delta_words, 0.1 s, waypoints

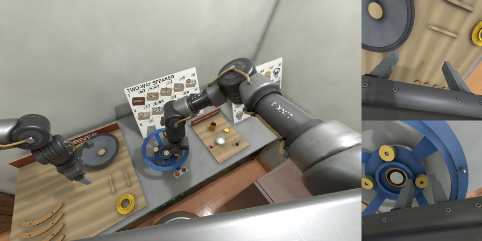R -21 692 332, 0 100 0, 100 0 -1, 33. L -402 632 215, 0 100 0, 55 0 -83, 88. Base. Camera 763, 0 79 61, 100 0 0

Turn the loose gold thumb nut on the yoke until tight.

R away 1 ccw 41 L right 0 tipaway 0 B500500500
